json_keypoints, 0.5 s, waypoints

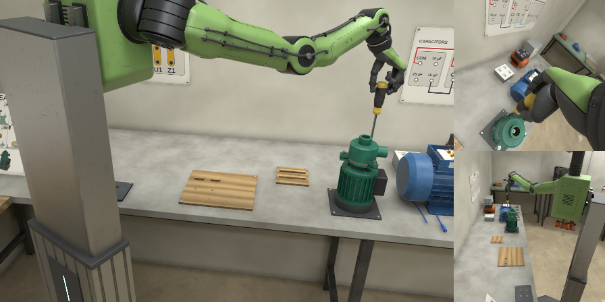R 697 -447 385, -5 12 -99, 70 -70 -12, 34, tips 14 22 125, 24 70 125, 6 71 125, -10 41 60. Base. Camera -530 -760 767, 72 52 -46, 60 -80 2
{"arm": {"points": [703.0, -461.1, 504.2, 678.0, -428.4, 388.4, 715.8, -466.0, 382.0], "thumb": [14.3, 21.9, 124.6], "index": [24.1, 70.0, 125.1], "middle": [6.2, 71.2, 124.9], "ring": [-10.3, 41.0, 60.3]}, "base": [0.0, 0.0, 0.000]}

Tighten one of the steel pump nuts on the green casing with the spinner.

{"arm": {"points": [705.3, -385.7, 487.7, 670.1, -445.1, 386.0, 723.4, -442.9, 380.4], "thumb": [15.1, 21.6, 124.6], "index": [24.1, 70.5, 125.1], "middle": [5.7, 70.9, 124.9], "ring": [-10.3, 40.0, 65.3]}}
